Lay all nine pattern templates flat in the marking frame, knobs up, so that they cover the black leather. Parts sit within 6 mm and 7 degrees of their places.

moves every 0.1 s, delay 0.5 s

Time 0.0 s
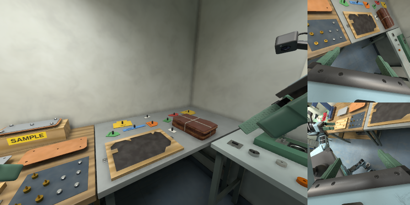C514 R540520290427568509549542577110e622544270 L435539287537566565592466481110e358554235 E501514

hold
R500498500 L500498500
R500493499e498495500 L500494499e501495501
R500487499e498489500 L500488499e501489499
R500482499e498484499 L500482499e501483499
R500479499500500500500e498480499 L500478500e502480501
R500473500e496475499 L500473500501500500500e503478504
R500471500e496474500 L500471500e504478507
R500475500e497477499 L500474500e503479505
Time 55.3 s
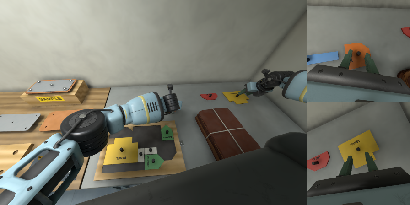C547 R648621380505588547600500490038e635546282 L528625363518575564596500473038e456566286 E486548

hold
hold
hold
L500500500500500500527
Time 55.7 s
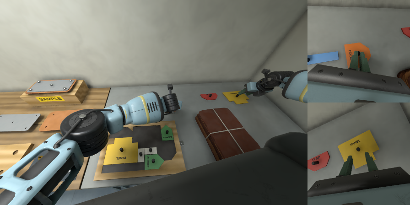C547 R648621380505588547600500490038e635546282 L528625363518575564596500473000e456566286 E486548

hold
hold
hold
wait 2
L500497500
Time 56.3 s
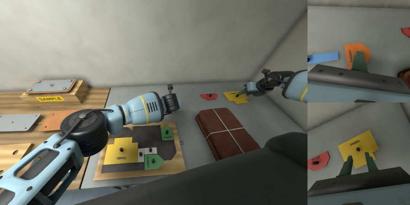C547 R647621380505588547600500490038e635546282 L528625363518575564596500473005e456566286 E486548

L500492500
L500484499
L499474498
L497473492500500500511
L494483482
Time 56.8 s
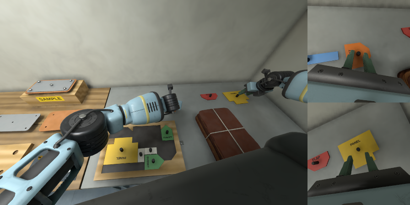C547 R647621380505588547600500490038e635546282 L528625363518575564596500473027e456566286 E486548

L494494480
L496501486
L498503493
hold
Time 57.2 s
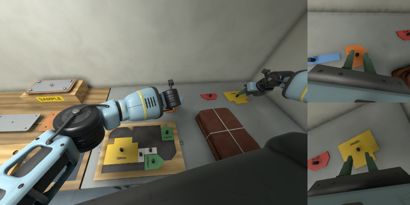C547 R647621380505588547600500490038e635546282 L528617363518575564596500473028e454562287 E486548

L500501500
hold
hold
hold
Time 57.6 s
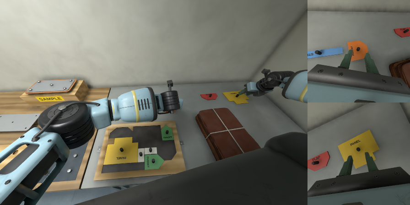C547 R648621380505588547600500490038e635546282 L526614355518575564596500473038e447560288 E486548

L501504503
L502509508
L505518514
L506524518
L505524517500499499500
L503514510
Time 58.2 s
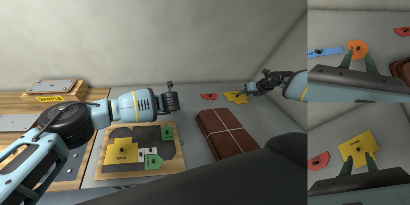C547 R648621380505588547600500490038e635546282 L526615356518575564596500473038e447561288 E486548

L501505503500500500500
hold
hold
hold
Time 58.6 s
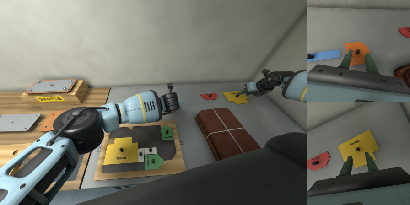C547 R648621380505588547600500490038e635546282 L527623362518575563596500473038e453564286 E486548

L500500500500500500462
hold
hold
hold
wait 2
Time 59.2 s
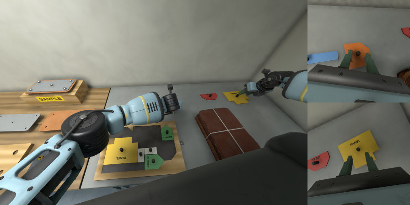C547 R648621380505588547600500490038e635546282 L528625363518575563596499473038e457566285 E486548

hold
hold
L499499500500501500538
L499498499501504500500
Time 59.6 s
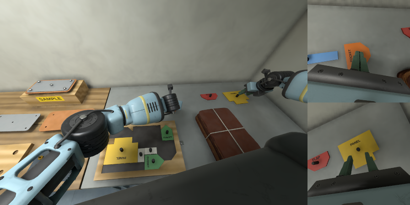C547 R648621380505588547600500490038e635546282 L528625363518575563596499473000e457566285 E486548

L498496498501507500500
L497494497501510500500
L496492496501512499500
L496492495502513499500
L496494496502512499500
L497495497501510500500
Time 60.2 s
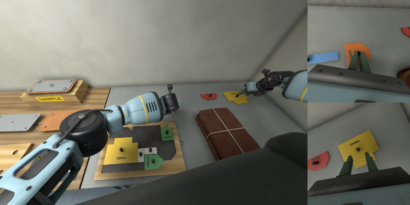C547 R647621380505588547600500490038e635546282 L528625363521575563595500470023e454566286 E486548

L498497498500507500500
L499498498500504500500
hold
hold
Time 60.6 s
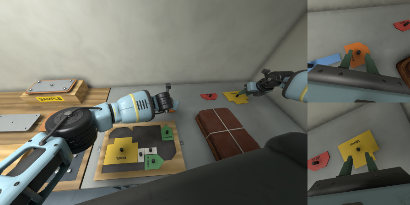C547 R648621380505588547600500490038e635546282 L526622361530573561590500456038e447565287 E486548

hold
hold
hold
L502504503
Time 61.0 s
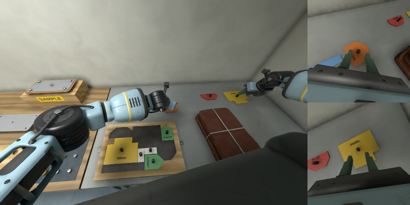C547 R648621380505588547600500490038e635546282 L525620360537573558584500446038e442564287 E486548

L505509507501501499500
L507516510
L508520511501500499492
L507517509
L504511506
L501504503
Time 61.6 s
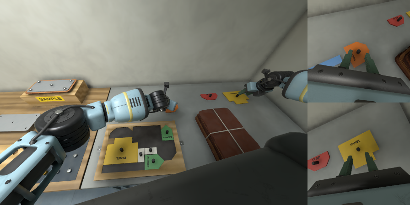C547 R648620380505588547600500490038e635546282 L526621361537572558584500446038e443564287 E486548

hold
L500500500
L500500500500500500470
hold
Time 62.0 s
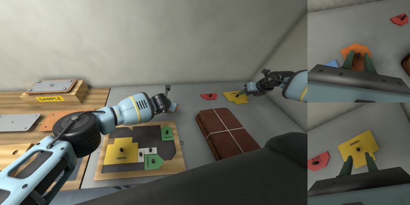C547 R647621380505588547600500490038e635546282 L529628365539571559584500445030e450568286 E486548

hold
hold
hold
hold
hold
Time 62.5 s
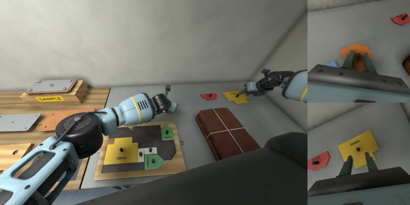C547 R647621380505588547600500490038e635546282 L529629366539571559584500445020e451569285 E486548

hold
L500495500
L500488498
L499478492500505500500
L498473484500510500500e474481507
L496475475500518500500
L496481466499524500500
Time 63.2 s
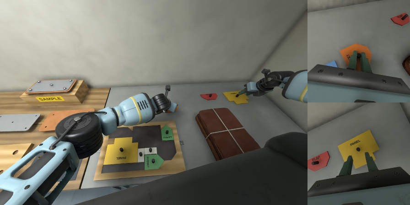C547 R648621380505588547600500490038e635546282 L529629366538571559584500445012e451569285 E486548

L496488461499527500500
L496492459500528500500
L495496458500528500500
L494498457500528500500
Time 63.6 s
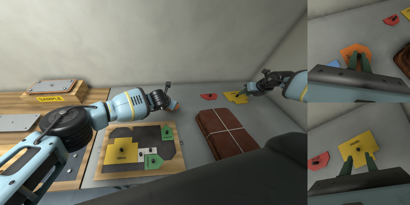C547 R647621380505588547600500490038e635546282 L528620361544571555578500437012e445564287 E486548

L493500456500529500500
L493500457499529500500
L493500457499528500500
L492501456500528499500
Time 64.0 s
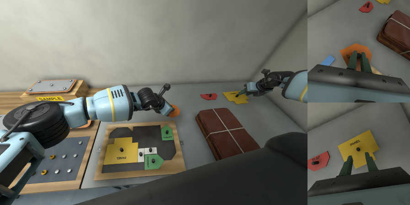C547 R647621380505588547600500490038e635546282 L526615345561571534548501412012e430559287 E486548

L491502456500528499500
L491503457500528500500
L491505458499527500500
L491508461499526500500
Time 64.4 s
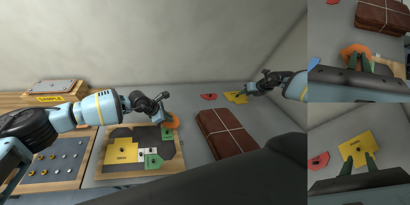C547 R648621380505588547600500490038e635546282 L523614326569572507509501400012e420562285 E486548

L492513469500522500500
L495516479500517500500
L497516489500509500500
L499512496500503500500
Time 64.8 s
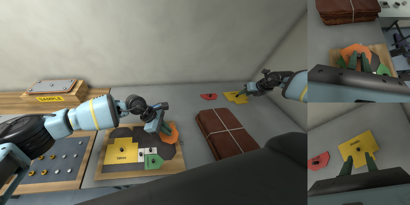C547 R648621380505588547600500490038e635546282 L519616306565572476464501407012e416568282 E486548

L500507500
hold
hold
hold
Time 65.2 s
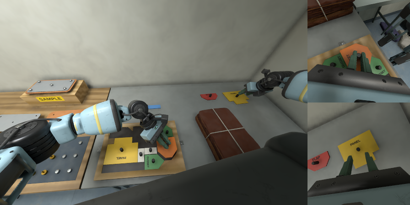C547 R648621380505588547600500490038e635546282 L517621296558572461442501418012e418571281 E486548

hold
L500503501
L500506502499500500500
L501506501
L501504501
L500503500
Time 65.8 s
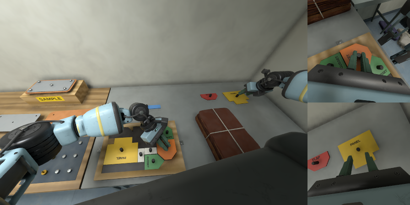C547 R647621380505588547600500490038e635546282 L517624296557572460442501419012e419573280 E486548

L500503500
L500503500
L500503500
hold
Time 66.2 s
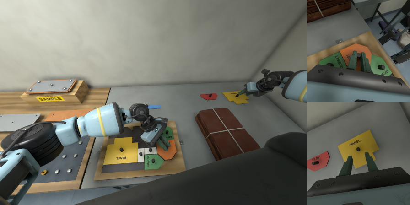C547 R647621380505588547600500490038e635546282 L517625296557571459442501419012e419574280 E486548

L500502500
hold
hold
R500503503 L500501499500500500515
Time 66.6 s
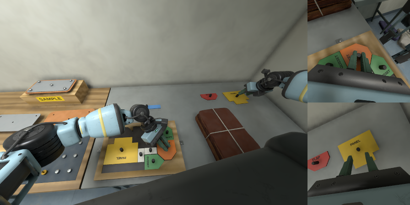C547 R647621380505588547600500490038e635546282 L517627296557571460442501419012e420575280 E486548

R500506507
R501512512 L500500500
R501517516499500500500
R501519515
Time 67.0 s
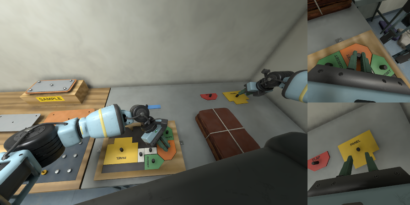C547 R647621380505588547600500490038e635546282 L517627296557571460442501419012e420575280 E486548

R501518512499500500492
R501513507
R500508504
hold
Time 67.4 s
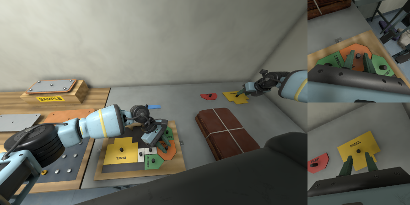C547 R648623382505588547600500490038e633548286 L517628296557571460442501419027e420576280 E486548

hold
hold
R501500500500500500470
hold
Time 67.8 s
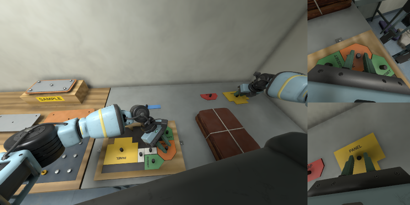C547 R648631387504589545600500490030e625554294 L517628296557571460442501419027e420576280 E486548

hold
hold
hold
hold
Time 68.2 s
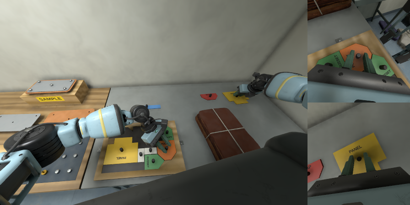C547 R648631388505589546600500490030e624554295 L517628296557571460442501419027e420576280 E486548

R500494500 L500495500
R499486499 L500488501500499500500
R497473498 L499477503501497500500e493484505
R493462497 L496469507501494501511
R483457492501501500500 L489470521501490502500
R472460487 L482476535501486502500
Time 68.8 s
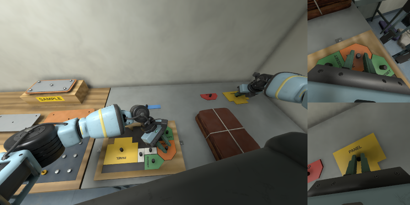C547 R648631388505589546600500490013e624554295 L517628296557571460442501419027e420576280 E486548

R463469483 L477485543501484502500
R456479480e513490481 L475492545501483503500
R452489478 L475497547501483503500
R450495477499501500500 L474499548501483503500
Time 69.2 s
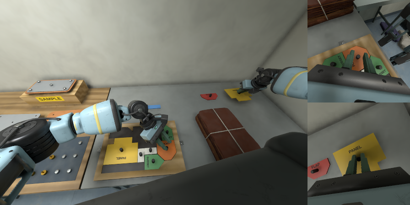C547 R647621387505589546600500490013e629548291 L516618298559572463446501416031e417569281 E486548

R450499477 L474501547501483503500
R449500477 L474500548501483503500
R451501476500500501500 L474501546501484503500
R450501476 L474502546500484503500
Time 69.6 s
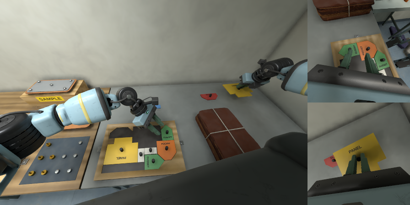C547 R632607380506588546599499489013e636542280 L507611314563575478466501406038e411563281 E486548

R450501477e495495510 L474504545500483503500
R450501477499501500500 L476507543500484503500e512494506
R451499477 L480512534500487503500
R451500477 L486513525501490503500
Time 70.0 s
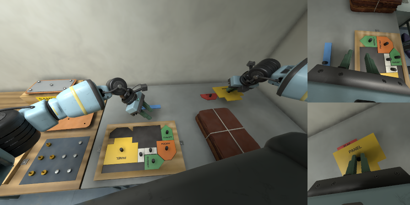C547 R611606370507589546599498488013e638542277 L496611335563577495491501400038e410561281 E486548

R451501477 L493515513500494502500
R451501477500501501500 L497511505
R450500476 L499506500
R450500476e471492531 L500502500
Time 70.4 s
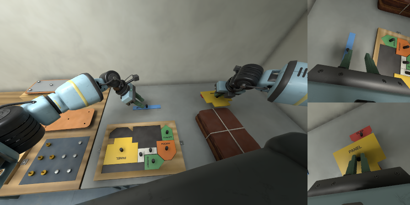C547 R586606359507588546599499487013e635539282 L484613356559580510517500401038e415559284 E486548

R451500476
R451500477499501500500
R451500477
R451501477e454498529
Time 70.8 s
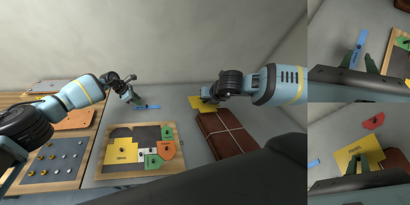C547 R565606349507588546599499486013e627539293 L481618361556581514524501403038e418561284 E486548

R450500477500500500500e450498527
R450500477500501500500e446499525
R451501476e444503521
R451500477e444504516
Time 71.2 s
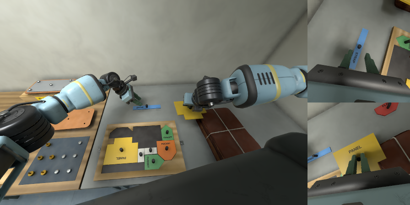C547 R544606339508589546599499485013e611536307 L481618361556582515524501403038e418561284 E486548

R451503477e442505511
R453510477e443509507
R458519480500501500500e448516503
R464529483e455522500
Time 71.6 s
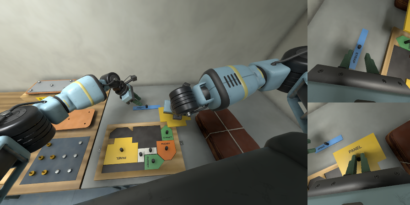C547 R522606329509589546599499484013e587537317 L481619361556582514524500403038e418561284 E486548

R478534490e471524498
R490532495e486521498
R497523499e495514498
R499515500e498509499
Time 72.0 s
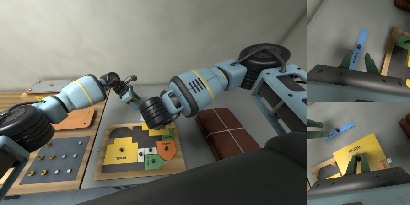C547 R502609319509588546599498484013e563541321 L481618361556581515524501403038e418561284 E486548

R500507500
hold
hold
hold
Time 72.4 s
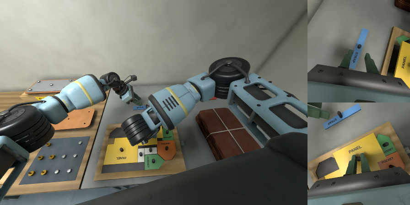C547 R493622315510588546598498483013e554550320 L481618361556582515524501403038e418561284 E486548

hold
R500502501
R499505501500501500500
R500505500
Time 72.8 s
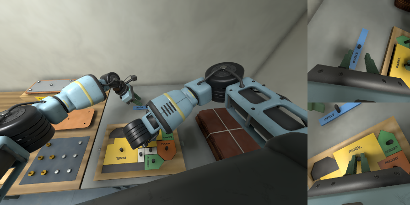C547 R493625315509588546599498483013e554551320 L481618361556581515524501403038e418561284 E486548

R500504500
R500503500
R500503500
R500502500
R500502500
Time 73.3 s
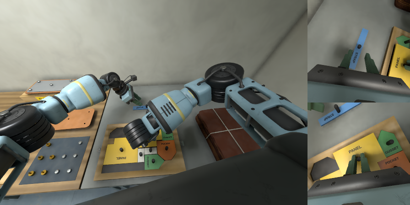C547 R493627316510588546598498482013e554552320 L481618361556581515524501403038e418561284 E486548

R500502500
R500502500
hold
hold
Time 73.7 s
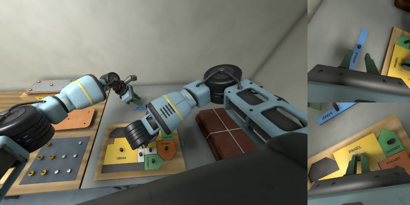C547 R493628316510588546598498482013e554553320 L481618361556581515524501403038e418561284 E486548

hold
R500500500500500500514 L503503500
L507506501
L513512502500500499500
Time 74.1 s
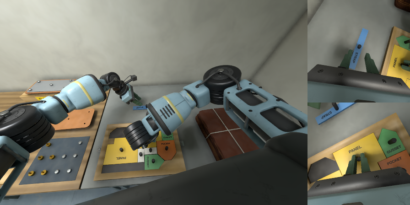C547 R493629316510588546598498482013e554553319 L481618361556581515524501403038e418561284 E486548

L518517503
L518519504500500499500
L515517503500499499492
L510512502
L506508502
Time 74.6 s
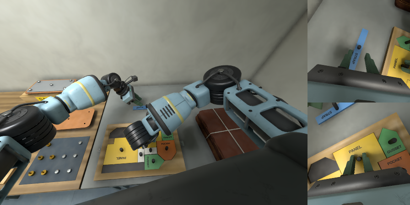C547 R493629316510588546598499482027e554553320 L482620362556581515524501403038e420561285 E486548

hold
L501501500
hold
L499500500500500500470
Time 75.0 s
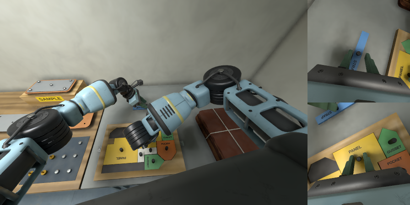C547 R493629316510588546598499482027e554553319 L489627363558580515525500403034e429566285 E486548

L500500500
hold
hold
hold
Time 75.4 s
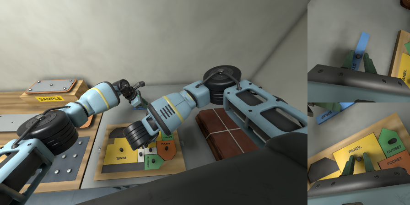C547 R493629316510588546598499482027e554553319 L491629363558580515525500403030e431567286 E486548

hold
R500495499
R501487500 L500499500
R503476502501502500500 L500494500
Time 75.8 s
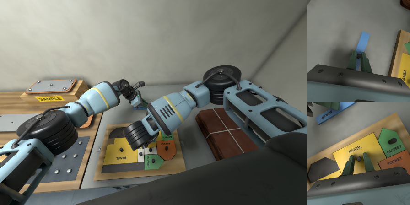C547 R493629316510588546598499482027e554553319 L491629363558580515525500403013e431567286 E486548

R508467506501505500511e510478503 L499488499
R522469515501508500500e522478503 L497478492
R534477523501510499500e533483502 L496472483
R540487527501511499500e537490500 L493475471500501500500
R540492528501511500500e538492498 L491481462
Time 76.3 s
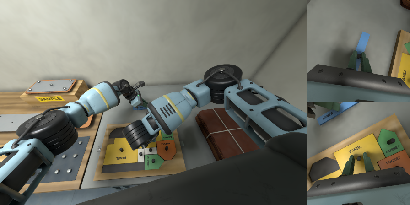C547 R493626316510588546598499482027e554552320 L491629363558580515525500403013e431567286 E486548

R541497527501511499500e537495497 L488490454
R543498529501511499500e537496495 L488493451
R545499531501512499500e537497493 L487497448
R545499531502512499500e535497491 L488498448
